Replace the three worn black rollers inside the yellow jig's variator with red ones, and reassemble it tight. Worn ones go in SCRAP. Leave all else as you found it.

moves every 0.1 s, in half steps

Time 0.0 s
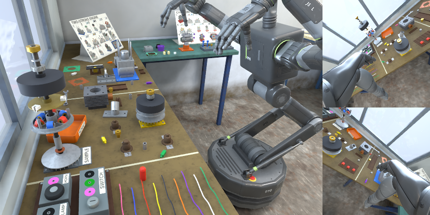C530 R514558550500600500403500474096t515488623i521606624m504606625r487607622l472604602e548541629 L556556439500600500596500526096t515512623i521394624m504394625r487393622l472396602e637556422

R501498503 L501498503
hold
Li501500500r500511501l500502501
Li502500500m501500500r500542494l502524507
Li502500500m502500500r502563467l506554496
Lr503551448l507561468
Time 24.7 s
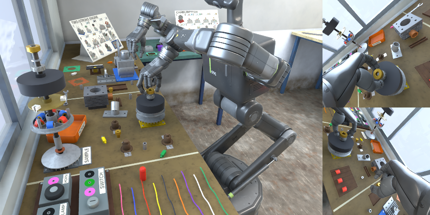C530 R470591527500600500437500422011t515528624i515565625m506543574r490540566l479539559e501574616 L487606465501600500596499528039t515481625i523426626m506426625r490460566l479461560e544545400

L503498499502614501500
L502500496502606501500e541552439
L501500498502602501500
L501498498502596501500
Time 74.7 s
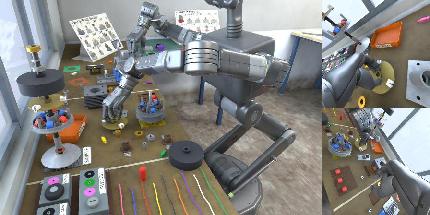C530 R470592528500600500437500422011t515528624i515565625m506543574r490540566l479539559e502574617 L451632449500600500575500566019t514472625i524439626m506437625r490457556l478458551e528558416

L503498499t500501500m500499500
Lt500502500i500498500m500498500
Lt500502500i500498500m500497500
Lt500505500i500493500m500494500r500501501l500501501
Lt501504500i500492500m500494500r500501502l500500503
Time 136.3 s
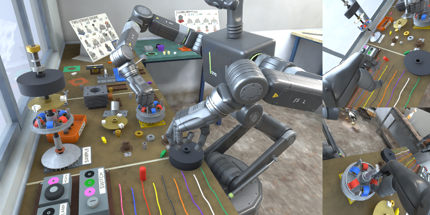C530 R482623458500600500577500436006t515532624i516560625m507545563r490542556l478542551e473551544 L516599369500600500597500476034t515478625i524429626m506429625r490459566l479461560e613568370

Ri500501500
R501498503t500498500i500502500
Rt500498500i500502500
R501490503
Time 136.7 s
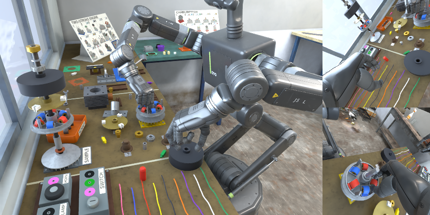C530 R482623458500600500577500436010t515529624i516563625m507545563r490542556l478542551e473551544 L516599369500600500597500476034t515478625i524429626m506429625r490459566l479461560e613568370

R501480503i500502500m500500502r500499502l500499501
R501466503i499502500m500499506r501497503l501497503
R501454503500498500500r500498506l500499504
R501436503500486500500t500499500m499500505l500499503
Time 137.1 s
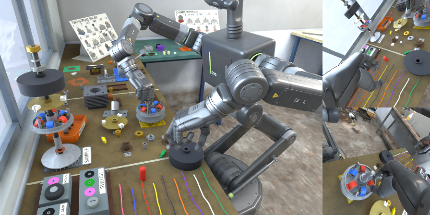C530 R482616458500600500578500437011t515529624i515565625m507544568r490540560l478540554e474548544 L516599369500600500597500476034t515478625i524429626m506429625r490459566l479461560e613568370

R501422503500470500500m499501504r500500503l501499506
R500414504500440500500r500500502
R499414508500416500500m500500502r500500502
R498434521500400500500m500500502r500500502
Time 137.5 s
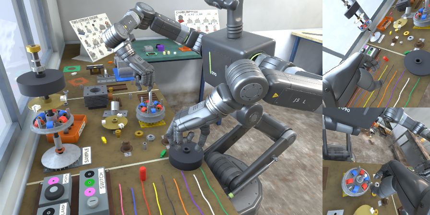C530 R482600459500600500597500475012t515528624i515565625m506544572r490540564l479539559e476546538 L516599369500600500597500476034t515478625i524429626m506429625r490459566l479461560e613568370

R495458537500394500500r500500502e514502432 L500498504
R493480551502394501500m500500502r500500502e512504453 L494498513500498500500
R492488560502394501500e509502465 L486498522500494500500
R490494563502394501500e507498479 L471502542500486500500
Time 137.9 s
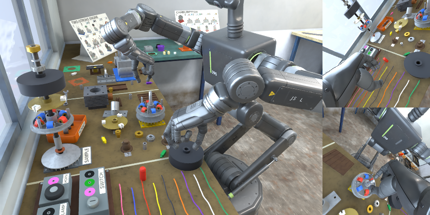C530 R480596469500600499589501545012t515528624i515565625m506544574r490540566l479539559e478547529 L514600371500600500598500479034t515478625i524429626m506429625r490459566l479461560e613567370

R490498563502394501500m500499501e523462488 L455506559500480500500
R488496563502396501500e536434498 L440508579500474500500
R490494563502396501500e536432513 L431508590500468500500
R490494563502396501500e522450529 L428510597500466500500
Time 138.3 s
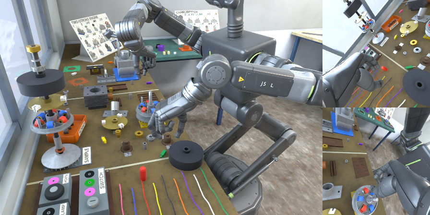C530 R478595480500600499539501592011t515528624i515565625m506543574r490540566l479539559e483537529 L502602386501600500600499498034t515478625i524429626m506429625r490459566l479461560e604562370

R490496563502396501500e526448541 L425510598499464502500
R489494561502396501500e534438552 L423510598499464502500
R491494561502396501500e527450568 L425510598500464500500
R491492561500396500500e510474589 L426510597502466501500
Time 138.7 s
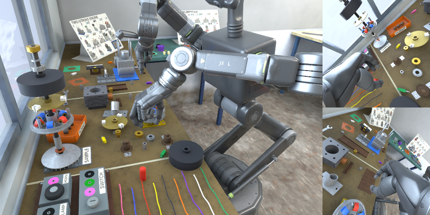C530 R476594492500600500469500595011t515528624i515565625m506543574r490540566l479539559e488526540 L487604405501600500598499521034t515478625i524429626m506429625r490459566l479461560e584552374

R491494561500396500500e498496606 L426512597502466501500
R489494561500396500500e498508621 L425512598499464502500
R489494561502396501500e500522633 L425512598499464502500
R491494561502396501500e498548647 L425510598499464502500
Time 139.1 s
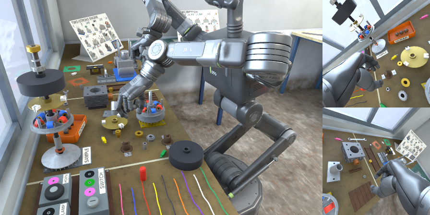C530 R473594504500600500415500552011t515528624i515565625m506543574r490540566l479539559e488527563 L472607424500600500590500543034t515478625i524429626m506429625r490459566l479461560e561545387

R493492562502396501500 L426510597500464500500
R491494561500396500500 L426512597500466500500
R492492560500396500500 L427514595499466502500
R492494560500398500500 L439530582499472502500
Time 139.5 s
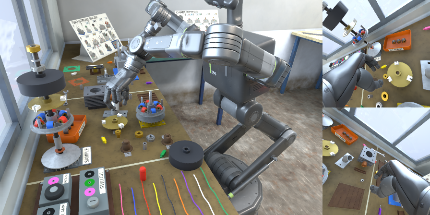C530 R471593515501600500401501485011t515528624i515565625m506543574r490540566l479539559e491544595 L457610443500600500578500563034t515478625i524429626m506429625r490459566l479461560e539545406

R491494557501400503500 L453546565500476500500
R493494551501406503500 L471564538502486501500e454538552
R494494545501416503500 L487570514e472536525
R497494533500438500500 L500560500e486526507
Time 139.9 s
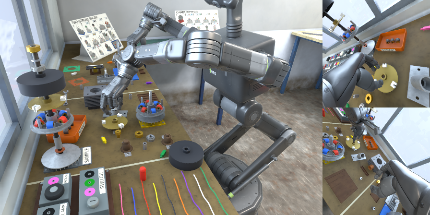C530 R469592525500600500427500432011t515528624i515565625m506543574r490540566l479539559e501565615 L451623450501600500572500569034t515478625i524429626m506429625r490459566l479461560e529552418

R498496521500458500500 L503542497e490522502
R500496511500478500500 L503518499499500502500
hold
hold
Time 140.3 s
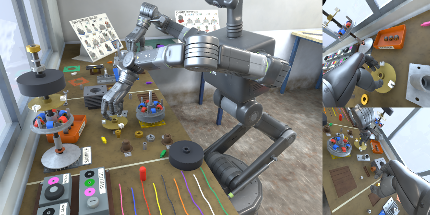C530 R469592528500600499437500422011t515528624i515565625m506543574r490540566l479539559e504570618 L451627450500600500572500569034t515478625i524429626m506429625r490459566l479461560e528554418

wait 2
L503498499
R503498497 L503498497
R506500496 L504498495
hold
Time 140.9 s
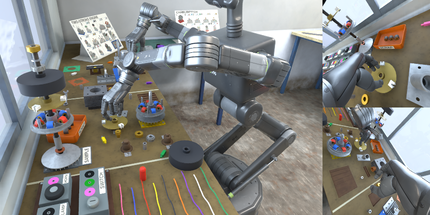C530 R469592527500600500437500422011t515528624i515565625m506543574r490540566l479539559e504570618 L452627449500600500572500569034t515478625i524429626m506429625r490459566l479461560e528554417

R503498497
hold
hold
L503504499
L503512499
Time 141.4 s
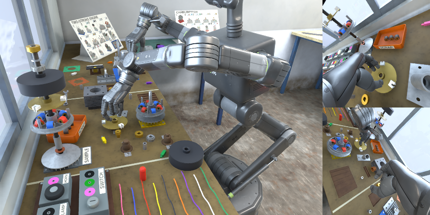C530 R469592527500600500437500422011t515528624i515565625m506543574r490540566l479539559e504570618 L452628449500600500572500569034t515478625i524429626m506429625r490459566l479461560e528555417

L503518499
L502518501
L502514501
L503510499t500496500i499504500m501502501
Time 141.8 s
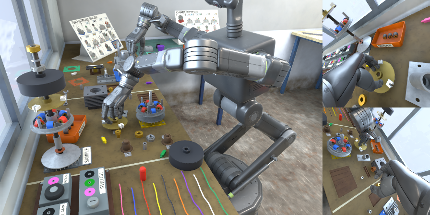C530 R469592527500600500437500422011t515528624i515565625m506543574r490540566l479539559e504570618 L452631449500600500572500569034t515478625i524429626m506429625r490459566l479461560e527557417

L503504499t500494500i499506500m501504501
L503502499t500494500i500506500m500505500
Lt500494500i500506500m500506500
R503498499 Lt500494500i500506500m500506500
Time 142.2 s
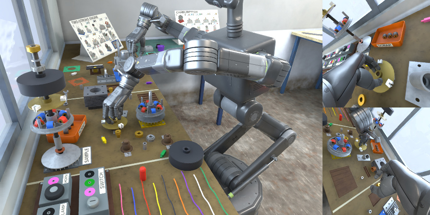C530 R469592527500600500437500422011t515528624i515565625m506543574r490540566l479539559e504570618 L452632449500600500572500569022t515472625i524435626m506435626r490459566l479461560e527557417

Lt500494500i500501500m500506500
Lt500493499m500500499
Lt500494498i499505498m500503498l500500499
Lt501490497i499508498m500505498r500500497l500500498
Lt501486495i499510497m499509497l500500497
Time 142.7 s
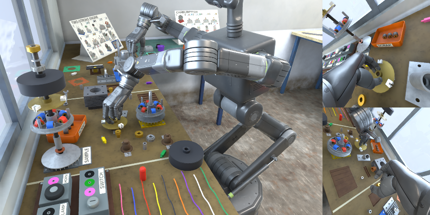C530 R469592527500600500437500422011t515528624i515565625m506543574r490540566l479539559e504570618 L451632449500600500572500569019t515470625i524437626m507436625r491459566l479461559e527557417

Ll501500497
Lr499500497
Li498508498m500506498l501499497
hold
L503498499r500500497l500500498
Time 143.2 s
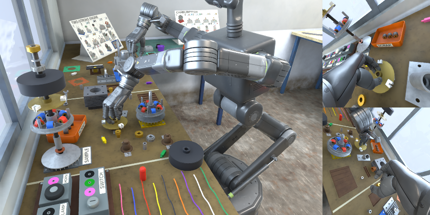C530 R469592527500600500437500422011t515528624i515565625m506543574r490540566l479539559e504570618 L451632449500600500572500569017t515470624i524438626m506437625r490460561l479460555e527557417

L503490499l500500498
L503478499
L503462499r500499497l500499498
L504448500
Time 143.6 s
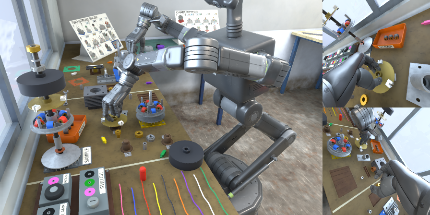C530 R469592527500600500437500422011t515528624i515565625m506543574r490540566l479539559e504570618 L452628449500600500572500569018t515470624i524438626m506437626r490459558l479460552e528556417

L504432500e512464503
L503416499e515458504
L501402498m500507497r500499499l500499499e517456505
L504398500500502500500e521456502
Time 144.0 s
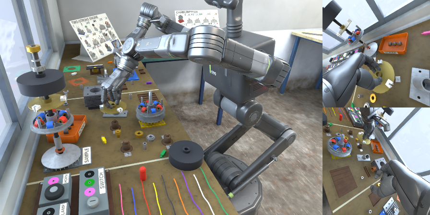C530 R469592527500600500437500422011t515528624i515565625m506543574r490540566l479539559e504570618 L452611449500600500572500569018t515470624i524438626m506437625r490458557l478459551e531548417

L508398501500504500500e521458502
L525414508500518500500e529458488
L552442520500538500500
L577472533500556500500
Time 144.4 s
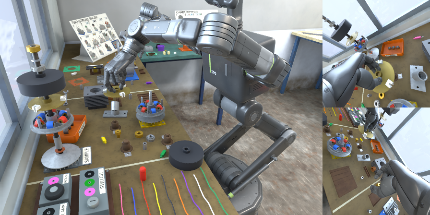C530 R469592527500600500437500422011t515528624i515565625m506543574r490540566l479539559e504570618 L458597452500600500583500556018t515470624i524438626m506437625r490458556l478459551e537540414

L591488537500568500500
L596496539501572498500e555498432
L596496539501572498500e554504436
L592498539501570498500e547508446
